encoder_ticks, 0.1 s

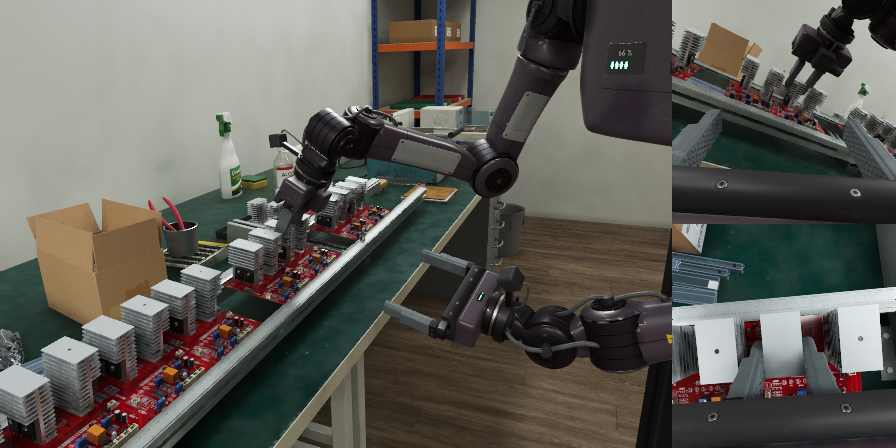R joints 9 20 5 103 -37 -90 -103, 540 -369 122, 35 -35 -87, -69 -72 1, 31. L joints -9 12 -43 88 -8 27 -159, 406 -127 97, 61 -78 17, -78 -53 34, 110. Torso joints 731. Camera 745 524 428, -31 -90 -31, -94 34 -4
2146,2273,2107,3217,1622,1025,874,31,1949,2188,1556,3047,1960,2358,239,110,731

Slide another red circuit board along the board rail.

2188,2280,2049,3184,1640,1020,900,0,1950,2189,1556,3047,1960,2358,239,110,731
